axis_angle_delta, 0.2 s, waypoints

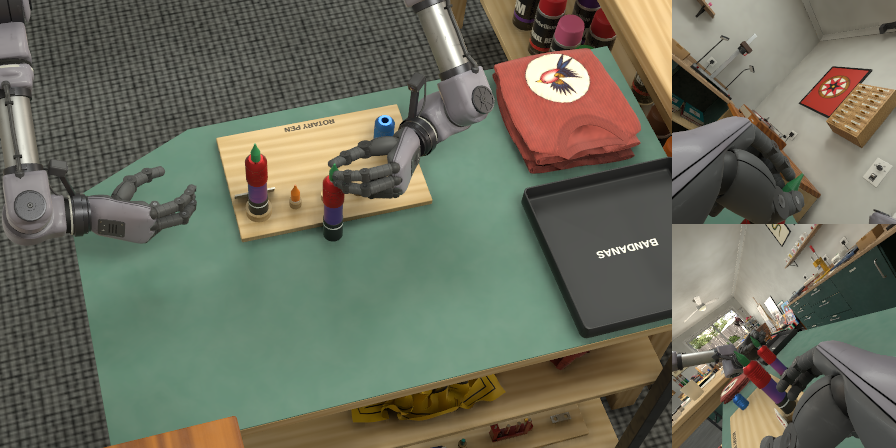R 268 -53 914, -59 78 -23, 80 60 0, 48, tips 15 15 124, 23 79 125, 5 78 125, -11 40 66, -27 38 59. L 340 192 964, -1 -100 -3, -97 2 -25, 12, tips 20 -33 124, 22 -61 126, 5 -58 125, -12 -43 56, -28 -40 51. Base. Camera 1286 -96 2321, -53 16 -83, 25 97 3

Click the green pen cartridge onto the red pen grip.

right position: 0.0 0.0 0.0; gripper: 4.8; thumb: 0.0 -0.1 0.0; index: 0.0 0.0 0.0; middle: 0.0 0.0 -0.1; ring: 0.0 0.0 -0.1; little: 0.0 0.0 0.0
left position: 0.0 0.2 0.1; gripper: 2.8; thumb: -0.3 0.9 0.0; index: 0.1 -0.9 0.0; middle: 0.0 -1.0 0.0; ring: 0.0 0.3 0.5; little: 0.0 0.1 0.4
base: 0.0 0.0 0.0
